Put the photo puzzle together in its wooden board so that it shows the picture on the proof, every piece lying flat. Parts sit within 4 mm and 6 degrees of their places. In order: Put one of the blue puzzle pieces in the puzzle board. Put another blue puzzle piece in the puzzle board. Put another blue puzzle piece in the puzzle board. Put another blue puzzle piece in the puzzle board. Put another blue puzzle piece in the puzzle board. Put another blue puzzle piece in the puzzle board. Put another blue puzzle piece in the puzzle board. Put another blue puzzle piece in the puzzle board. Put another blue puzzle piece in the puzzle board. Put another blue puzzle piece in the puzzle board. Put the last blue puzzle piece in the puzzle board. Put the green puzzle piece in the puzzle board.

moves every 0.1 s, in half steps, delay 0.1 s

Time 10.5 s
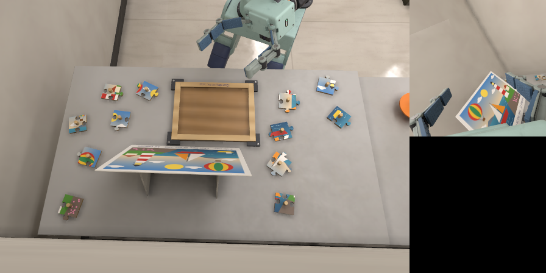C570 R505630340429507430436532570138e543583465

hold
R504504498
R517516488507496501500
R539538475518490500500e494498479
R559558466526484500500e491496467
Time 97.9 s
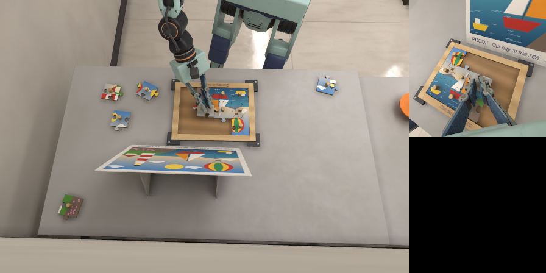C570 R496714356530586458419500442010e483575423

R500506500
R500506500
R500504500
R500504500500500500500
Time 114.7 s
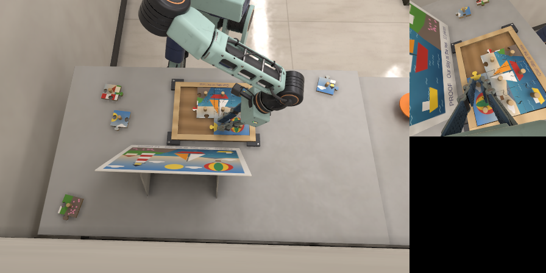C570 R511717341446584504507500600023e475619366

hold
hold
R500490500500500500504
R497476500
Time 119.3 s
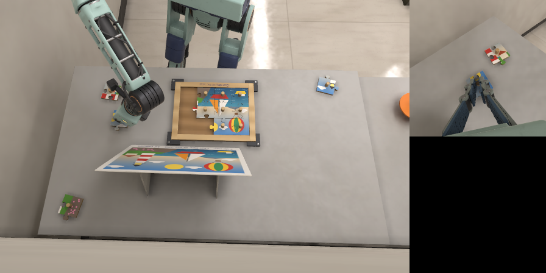C570 R424718349450584521539500592010e424612399

R503452500500494500500
R508442499500486500500e501460521
R520448498500472500500e501460524
R529464496500460500500e503462521
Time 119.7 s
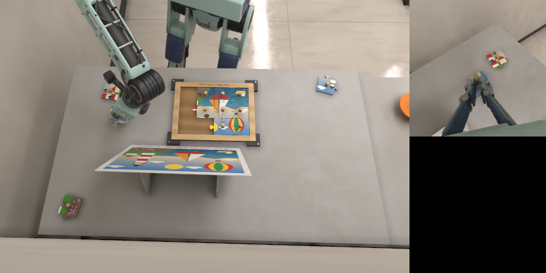C570 R426708348448584517531501595010e424606402

R538482495502450501500e502472517
R541494495503442500500
R545500493501438498500
R545500493500440500500e495480525
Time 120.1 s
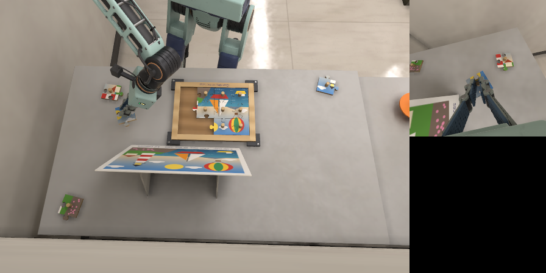C570 R434704347446584496492500600010e425599407

R546500494500440500500e491486526
R545502496501440498500e490484531
R544500494501438498500e492480535
R546500494500438500500e488484537
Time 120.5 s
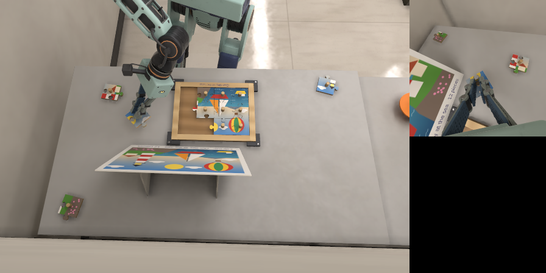C570 R444704346453584472449499586010e424594412

R546500494498438499500e488488540
R546500494500440500500e488488540
R545500496501440498500e490488541
R545502496501440498500e490488541
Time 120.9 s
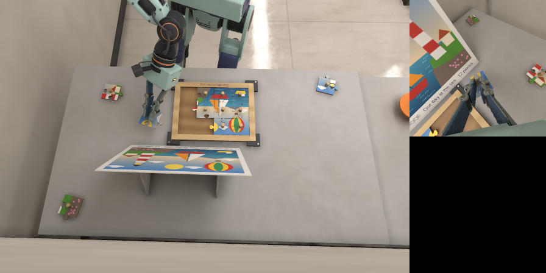C570 R454704345470584454416499554010e422591420

R545500496500438500500
R545500496498438499500
R545500496501440498500
R547500497501440498500
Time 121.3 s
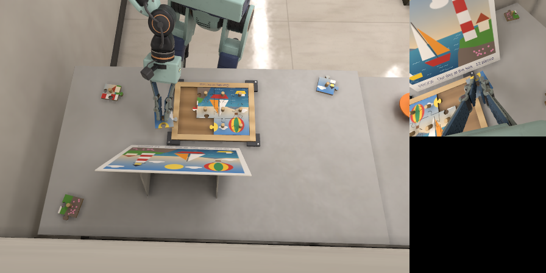C570 R464704344494584446401499510010e421588427

R547500497501440498500
R544502497500438500500
R545502496500438500500
R548500495501440498500
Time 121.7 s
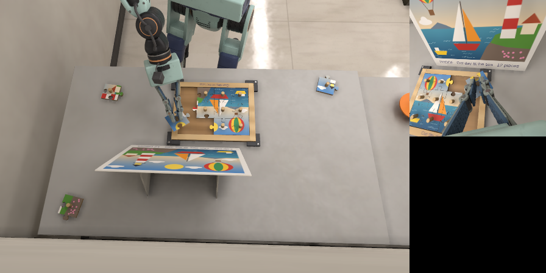C570 R474705343519584449407499465010e426581427

R547498497501440498500
R547498497500438500500
R547498497500438500500
R545500498502440501500
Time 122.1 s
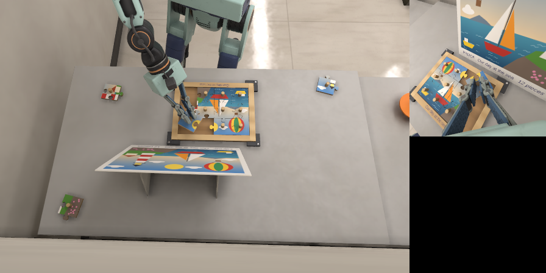C570 R484704342540584463432500426010e441572415

R541506500502446501500e543504448
R536512501500454500500e538512448
R526522500500468500500e528518453
R516530500500480500500e511524462
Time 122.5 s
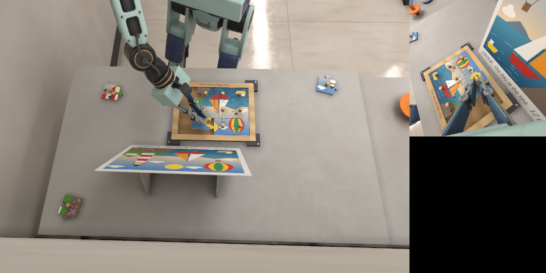C570 R492706342551584481465500406010e451572404

R507532498e503524471
R501530498500498500500e502518478
R500520500e503510487
R500508500
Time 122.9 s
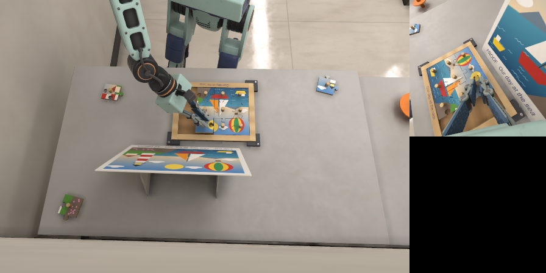C570 R494713342552584484471500404010e453577397

hold
hold
R500500500
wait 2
R500502500
R501504498
R501504498
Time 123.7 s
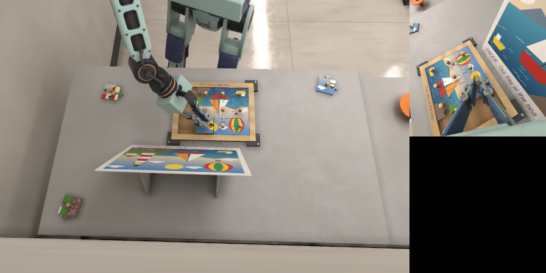C570 R494713342552584484470500405010e453578396

R503504500
hold
R500504500
R500504500
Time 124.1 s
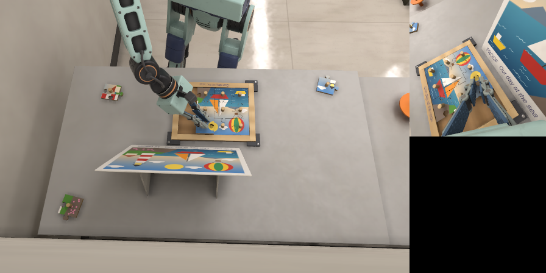C570 R494714342552584484470500405010e453578396

R500506500
R500506500
hold
hold
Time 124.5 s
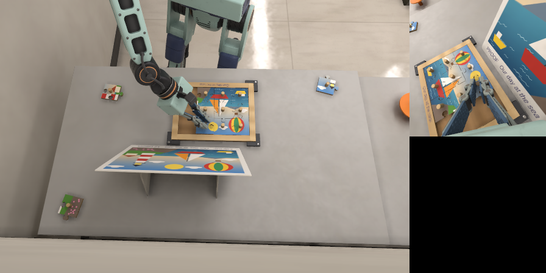C570 R494716342552584484470500404010e452579395

hold
R500500500
R500504500
R500506500500498500500
R500506500
hold
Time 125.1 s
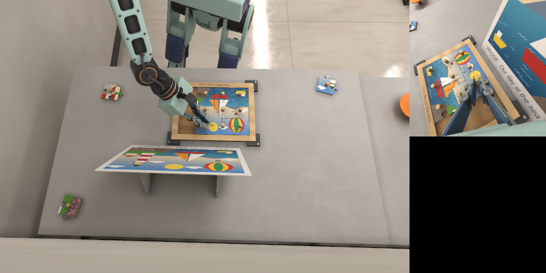C570 R494716342552584484471500404010e452580395

hold
R499502502500500500520
hold
hold
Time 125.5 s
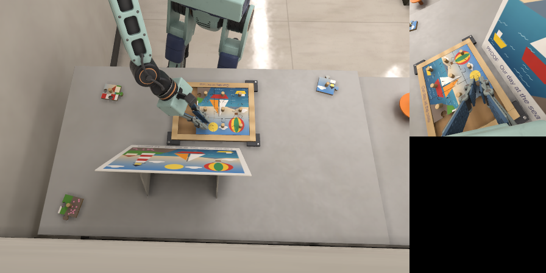C570 R494717342552584484471500404013e452580394

hold
hold
hold
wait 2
R500490500500500500504
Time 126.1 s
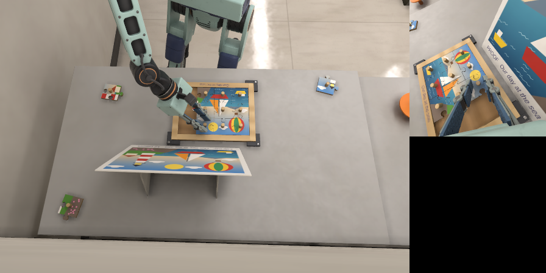C570 R494717342552584484471500404030e452580394

R503478500
R512462505500504500500
R526452509500510500526
R553458518500518500500
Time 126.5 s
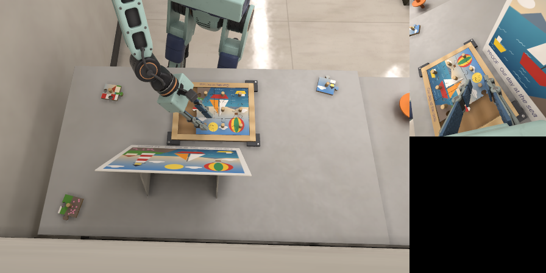C570 R495711342552584483469500405036e454577397

R576472524500524500540
R581488528500526500538
R576496527500526500500
R575504531501524498500
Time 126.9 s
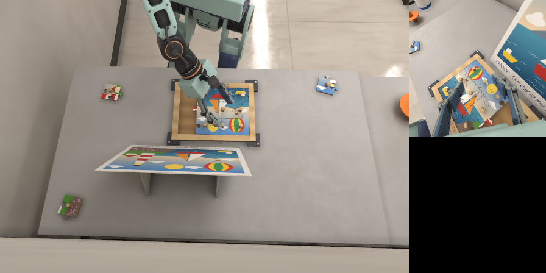C570 R511706347547584474452500412087e457570403

R581504533501526498500e383596494
R588498531498530499500e402620471
R599494527496534499500e456620438
R607496531498536499500e517606407
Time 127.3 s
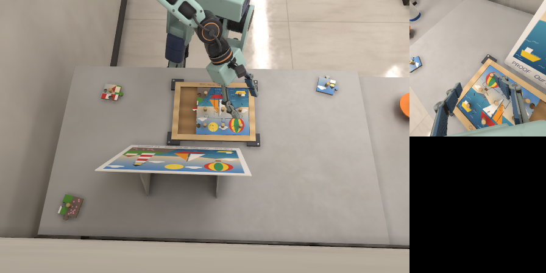C570 R530706354541584465435500424090e438587400

R611498535498538499500
R612500537498538499500
R615500540498538499500
R610500539500538500500e675546419
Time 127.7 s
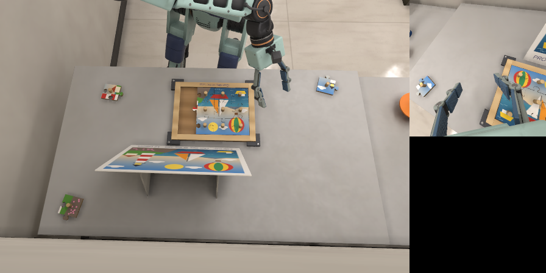C570 R554705362530584455416500445090e452606378

R612498537500538500500e684542444
R610500539500536500500e688536470
R613500542498536499500e681532491
R612500540498536499500e672534512
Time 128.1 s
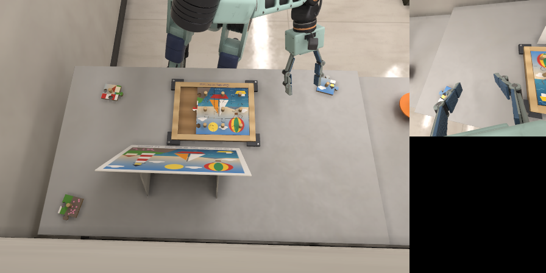C570 R578706371516584448404500471090e491615365

R606500538500534500500e655532526
R594500536500530500500e628526533
R569498526498522499500e593518532
R546498517498514499500
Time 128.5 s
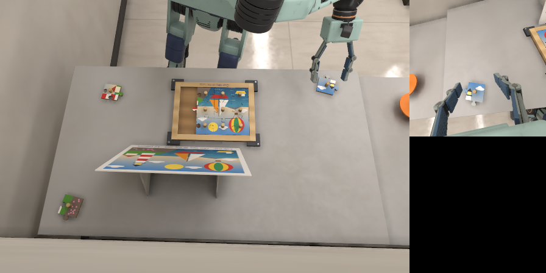C570 R600706379502584446400499495090e525622369

R524500509500508497500
hold
hold
hold
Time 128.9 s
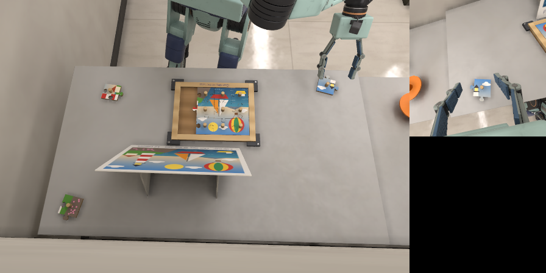C570 R604706380499584445400500501090e533623373

hold
R497514503500500500465
R493530505500500500460
R492542506500500500460e504528498
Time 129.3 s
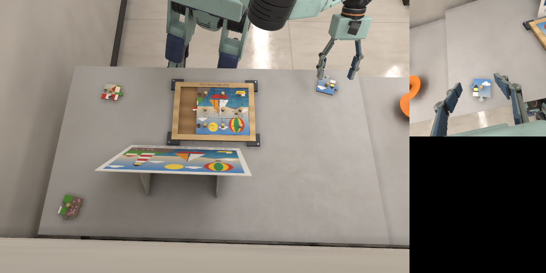C570 R604708381500584445400500501088e533624373

R493546505500500500460
R496542502500500500460
R500530500500498500465
R500518500
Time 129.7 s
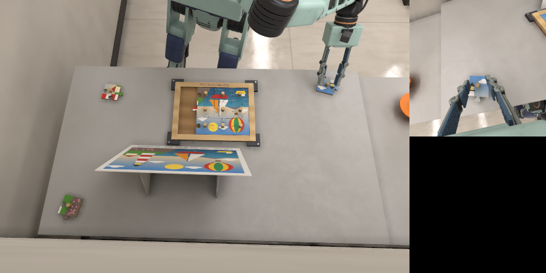C570 R602717381499584445400500501037e534629372

R500508500
hold
hold
R500500500500500500476
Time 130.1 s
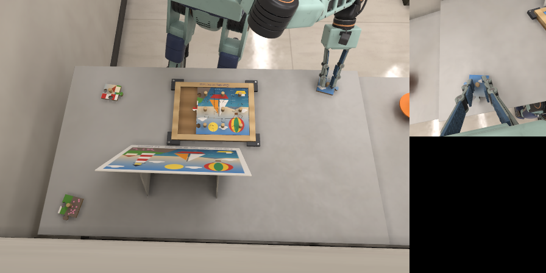C570 R603718381500584445400500500024e535630373

hold
hold
hold
hold
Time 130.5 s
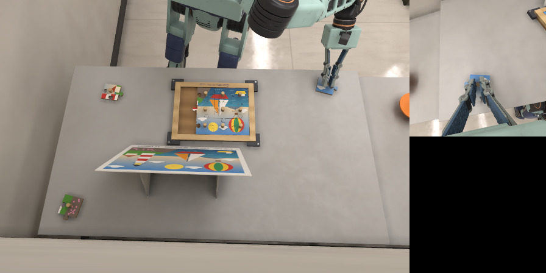C570 R603718381500584445400500500011e535630373

hold
hold
hold
R500488500
R498472499e494492498
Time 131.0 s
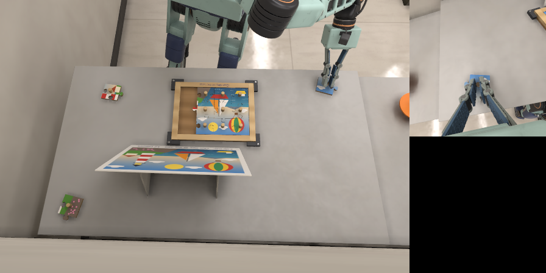C570 R603718381500584445400500500010e535630373

R489452494
R476442485
R452448471502498501500e441460480
R431464458502494501500e414470473
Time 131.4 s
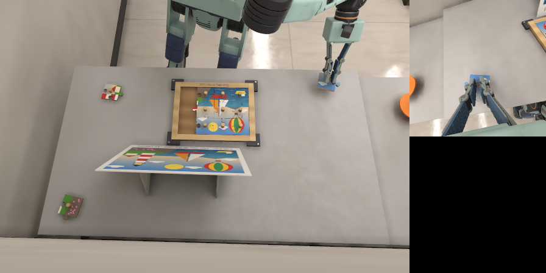C570 R599707379501584445400501500010e530624371

R411484448500494500500e392474471
R399494443499494502500e378474475
R394500444499492502500e375480485
R391502447499492502500e367480494
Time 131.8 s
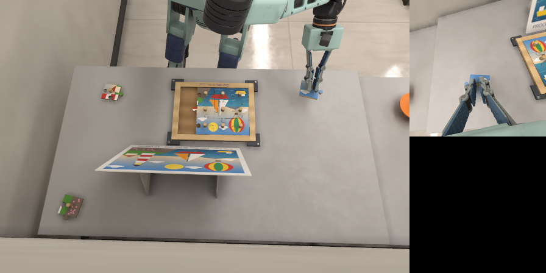C570 R579704368503584445400500494010e508618365

R392500452500494503500e367478504
R388500454500494503500e361474518
R387500458502494501500e364474533
R385502460500494500500e358476546
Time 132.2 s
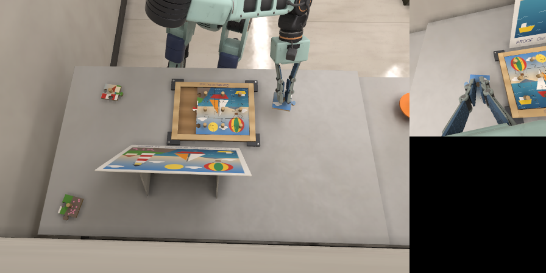C570 R555704358506584446401500489010e478613366

R387500464499494502500e365474557
R386500468499494502500e372476571
R385500470502492501500e373474588
R382500473502492501500e385474599
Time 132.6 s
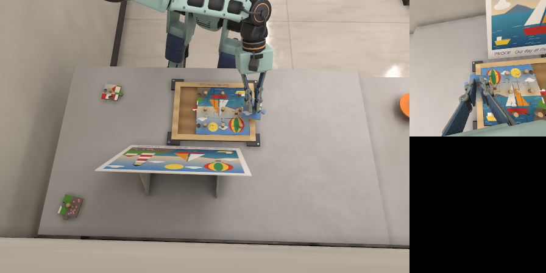C570 R530704350509584446401500484010e449608379

R383500476500494500500
R383500479500494500500
R382500483499492502500e430468616
R383500484499494502500e447470609
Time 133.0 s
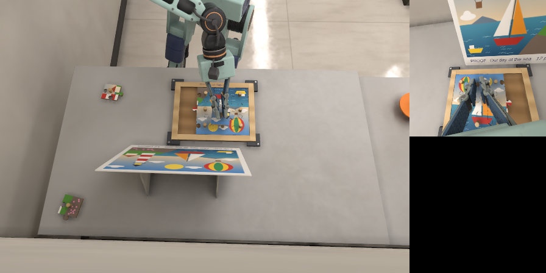C570 R505704345512584447402500478010e426601402

R394504488500494500500e465472593
R408512492
R433522494500498500500
R460532498499498502500
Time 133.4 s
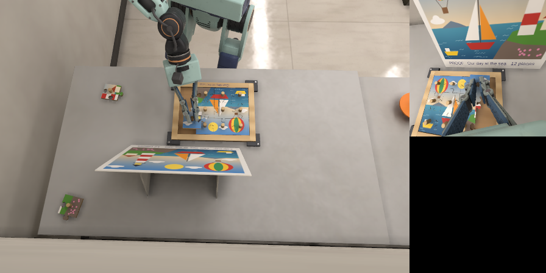C570 R483706343514584447403500474010e418596423

R483534499
R496528499
R501518498
R500510500
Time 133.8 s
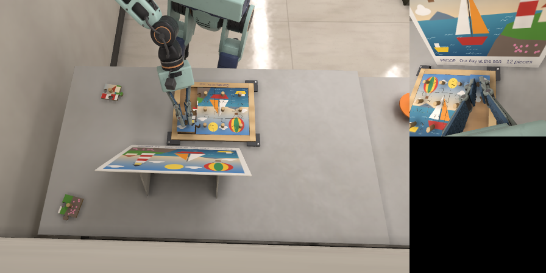C570 R480713343514584447404500473010e415601424

hold
hold
R500500500501500498500
hold
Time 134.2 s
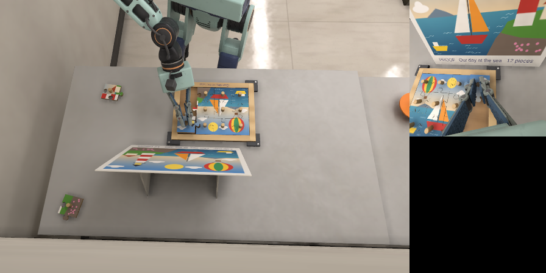C570 R480713343514584447404500473010e414603424

hold
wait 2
R504500501
R506502499500498500500
hold
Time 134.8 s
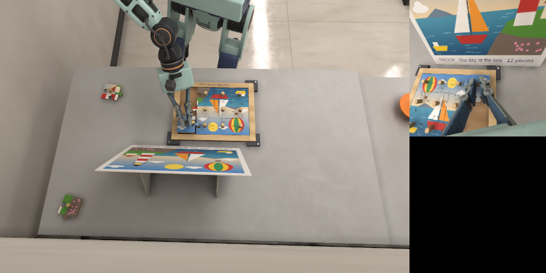C570 R480713343515584448404500473010e414602424

R500504500
hold
R500504500
R500506500
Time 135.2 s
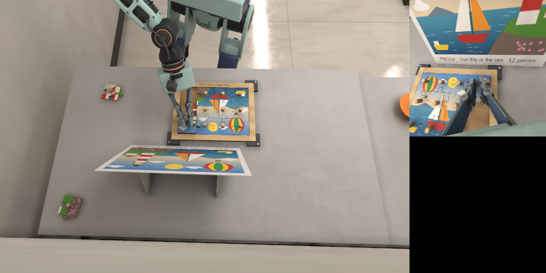C570 R480714343515584448404500472010e414603423

R500506500
hold
hold
hold
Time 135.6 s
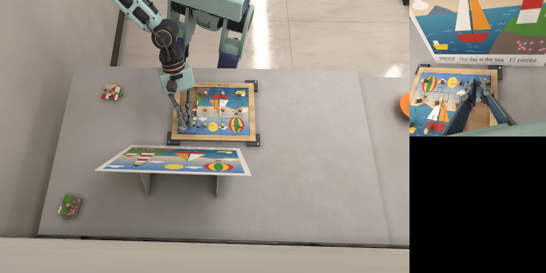C570 R481715343516584448404500472010e414604423

R499500502
R499496502
R498492499
hold
hold
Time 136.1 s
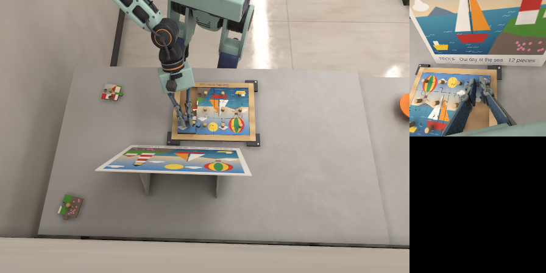C570 R480714343515584448404500472010e414603423

R500502500
R500504500
R500506500
R500506500
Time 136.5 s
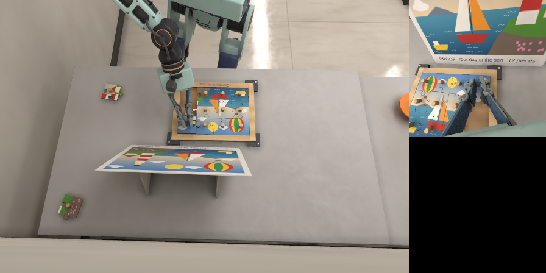C570 R480714342515584448404500472010e414603423

hold
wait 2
R500502500
R498504499
R498506499
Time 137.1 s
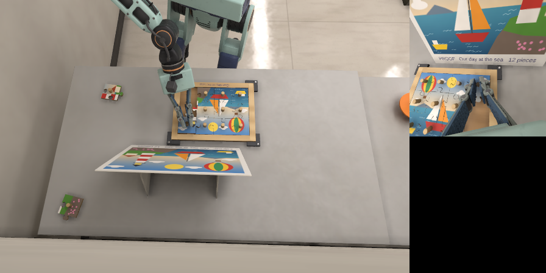C570 R480715342515584448404500472010e414604423

R500506500e493514502
R502504501e497514500
R500502500
hold
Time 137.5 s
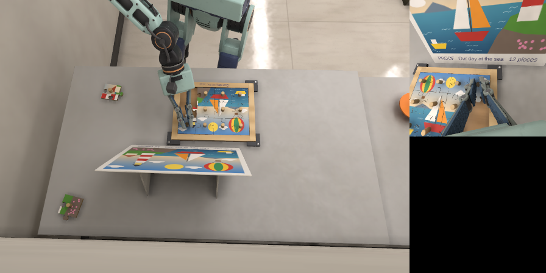C570 R480716342515584448404500472010e413606423

hold
hold
R500500500500500500520
hold
hold
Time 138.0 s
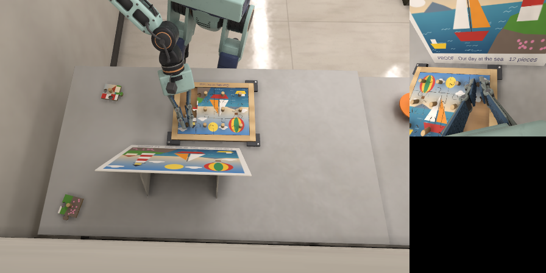C570 R480716342515584448404500472012e413606423

hold
hold
hold
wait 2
R500492500500500500504
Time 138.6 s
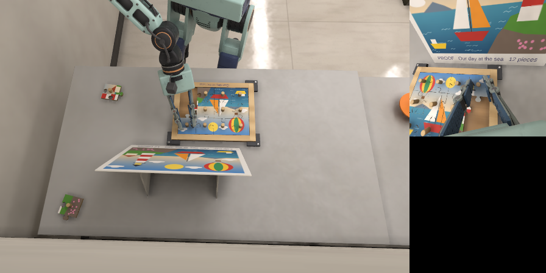C570 R480716342515584448404500472030e413606423

R499480502
R488464508
R473452514500502500526
R448460525500506500500
